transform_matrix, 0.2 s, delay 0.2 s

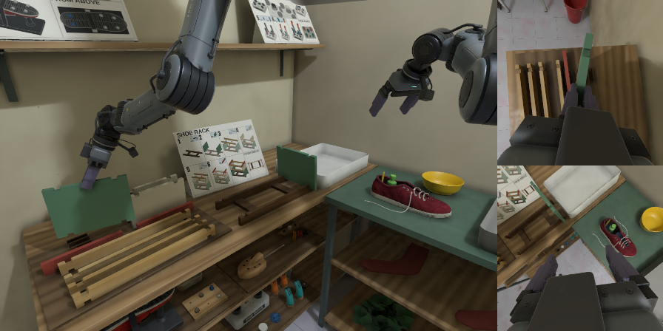R 329 -135 406, 49 28 -83, 50 -87 0, 94. L -58 695 231, -37 37 -85, 71 71 0, 14. Base. Camera -595 -2 565, 88 31 -37, 32 -95 -3
right matrix: 0.717 0.499 0.487 0.329 0.415 -0.867 0.277 -0.135 0.561 0.003 -0.828 0.406; gripper: 0.094
left matrix: -0.605 0.705 -0.370 -0.058 0.602 0.709 0.367 0.695 0.521 -0.001 -0.853 0.231; gripper: 0.014
base: 0.000 0.000 0.000

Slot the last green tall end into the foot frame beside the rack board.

right matrix: 0.717 0.499 0.487 0.329 0.414 -0.867 0.278 -0.135 0.561 0.003 -0.828 0.405
left matrix: -0.403 0.881 -0.247 -0.030 0.753 0.472 0.458 0.612 0.521 -0.001 -0.854 0.254; gripper: 0.000
